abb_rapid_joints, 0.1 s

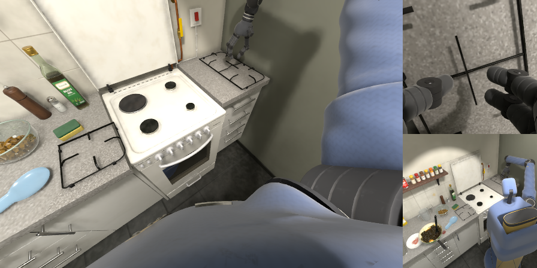R joints 117 35 -137 60 -70 44 23, 954 -481 96, 0 18 -98, -2 98 18, 38, tips 0 -31 177, 15 29 179, -15 30 178. Torso joints 589. Base. Camera 127 -26 514, 55 -15 -82, -27 -96 0
MoveAbsJ [117.5,34.6,-137.1,59.6,-69.9,44.1,22.5], vmax, fine, tool0;
g_MoveTo 38.2;
Set_thumb [0.0,-31.2,176.7];
Set_index [15.2,29.5,178.6];
Set_middle [-15.2,29.7,178.4];
Set_torso [588.8];
Set_base [0.0,0.0,0.0];

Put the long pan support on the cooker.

MoveAbsJ [117.4,34.5,-137.1,59.5,-69.9,44.2,22.4], vmax, fine, tool0;
g_MoveTo 37.8;
Set_thumb [0.0,-31.4,177.0];
Set_index [15.2,29.4,178.6];
Set_middle [-15.2,29.6,178.4];
Set_base [0.1,0.0,0.0];
